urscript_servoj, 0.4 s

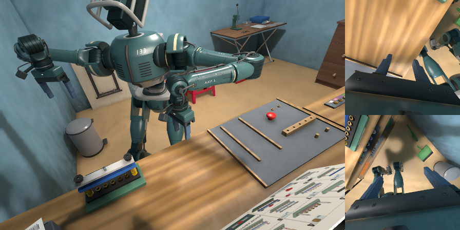R joints 130 64 -102 124 -62 101 -120, 330 -255 311, 0 0 -100, 0 -100 0, 110. L joints 83 67 -82 127 89 -93 19, 358 260 155, 0 0 -100, -65 -76 0, 56. Torso joints 306. Base. Camera 842 384 623, -76 -24 -60, -20 97 -13
servoj([2.2704, 1.1253, -1.7820, 2.1615, -1.0862, 1.7551, -2.0923]) # right
rq_move(0) # right
servoj([1.4546, 1.1780, -1.4312, 2.2129, 1.5558, -1.6183, 0.3241]) # left
rq_move(125) # left
set_torso([0.306])
set_base([0.000, 0.000, 0.0000])

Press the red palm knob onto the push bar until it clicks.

servoj([2.2702, 1.1252, -1.7823, 2.1620, -1.0871, 1.7554, -2.0919]) # right
servoj([1.3786, 1.5744, -1.4284, 2.3349, 1.5417, -1.5317, 0.0255]) # left
